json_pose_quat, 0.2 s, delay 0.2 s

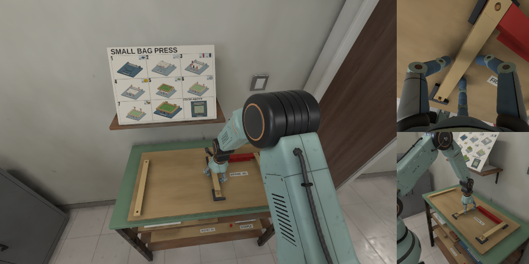R 503 38 38, 14 1 -99, -3 -100 -2, 55, tips 0 -34 147, 31 18 147, -32 18 147. Base. Camera 55 198 741, 74 -11 -66, -15 -99 0
{"arm": {"position": [0.503, 0.038, 0.038], "rotation": [0.008, -0.997, 0.017, -0.069], "gripper": 0.055, "thumb": [0.000, -0.034, 0.147], "index": [0.031, 0.018, 0.147], "middle": [-0.032, 0.018, 0.147]}, "base": [0.000, 0.000, 0.000]}

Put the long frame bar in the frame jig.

{"arm": {"position": [0.502, 0.058, 0.072], "rotation": [0.008, -0.997, 0.016, -0.073], "gripper": 0.053, "thumb": [0.000, -0.034, 0.146], "index": [0.029, 0.017, 0.147], "middle": [-0.030, 0.017, 0.146]}}
